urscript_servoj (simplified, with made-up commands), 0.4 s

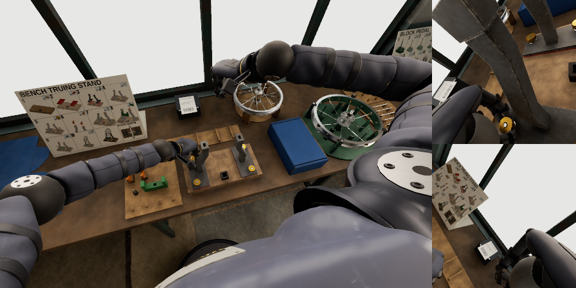R joints 62 73 -65 130 48 -58 50, 501 -240 376, 20 5 -98, 94 26 21, 0, tips 14 37 124, 19 48 125, 6 44 68, -10 41 60, -22 40 55. L joints 63 3 -111 64 56 -24 24, 509 -118 62, 0 -1 -100, -51 86 0, 18, tips 16 -29 124, 24 -61 125, 6 -63 125, -10 -40 64, -21 -39 57. Torso joints 824. Base. Head -27 57. Camera 113 -32 773, 49 -25 -84, -45 -89 0
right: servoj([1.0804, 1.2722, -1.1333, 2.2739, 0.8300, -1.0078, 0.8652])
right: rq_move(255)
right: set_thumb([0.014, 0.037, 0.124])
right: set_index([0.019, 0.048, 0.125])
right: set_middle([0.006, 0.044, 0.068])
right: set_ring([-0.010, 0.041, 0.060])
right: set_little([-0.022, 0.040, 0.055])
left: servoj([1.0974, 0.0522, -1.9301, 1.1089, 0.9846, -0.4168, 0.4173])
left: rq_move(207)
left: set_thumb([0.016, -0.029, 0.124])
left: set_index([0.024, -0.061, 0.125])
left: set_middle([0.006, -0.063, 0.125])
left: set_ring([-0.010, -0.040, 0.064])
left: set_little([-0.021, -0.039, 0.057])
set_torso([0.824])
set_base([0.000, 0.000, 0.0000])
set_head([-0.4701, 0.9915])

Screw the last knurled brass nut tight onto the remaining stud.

right: servoj([1.0810, 1.2706, -1.1333, 2.2736, 0.8298, -1.0094, 0.8655])
right: rq_move(254)
right: set_thumb([0.014, 0.041, 0.122])
right: set_index([0.018, 0.051, 0.125])
right: set_little([-0.021, 0.040, 0.055])
left: servoj([1.1025, 0.0243, -1.9123, 0.9754, 1.6799, -0.4224, -0.4938])
left: rq_move(249)
left: set_thumb([0.016, -0.054, 0.115])
left: set_index([0.021, -0.048, 0.121])
left: set_middle([0.005, -0.049, 0.120])
left: set_ring([-0.010, -0.040, 0.059])
left: set_little([-0.021, -0.039, 0.055])
set_base([0.000, 0.000, -0.0001])
set_head([-0.4679, 0.9910])
